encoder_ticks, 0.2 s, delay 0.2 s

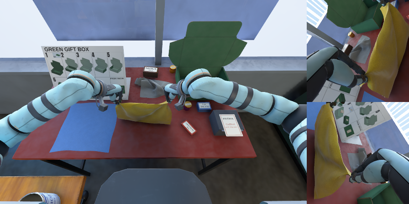R joints 50 45 -55 116 67 -79 60, 436 -69 988, 0 0 -100, 79 62 0, 0, tips 12 35 106, 14 45 106, 5 38 53. L joints 33 50 -37 120 71 -83 47, 434 148 988, 0 -1 -100, -81 59 0, 0, tips 13 -30 105, 15 -42 105, 5 -38 52. Torso joints 343. Base. Head 0 52. Camera 87 0 1464, 58 0 -81, 0 -100 0
2617,2565,1417,3373,2807,1145,2728,0,12,35,106,14,45,106,5,38,53,2429,2611,1632,3415,2856,1101,2583,0,13,-30,105,15,-42,105,5,-38,52,343,0,0,2048,2047,2640

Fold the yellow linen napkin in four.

2555,2566,1394,3429,2730,1141,2767,0,13,48,102,16,31,102,5,38,53,2353,2617,1618,3468,2783,1124,2595,0,13,-40,102,16,-33,102,5,-38,52,343,0,0,2048,2047,2641
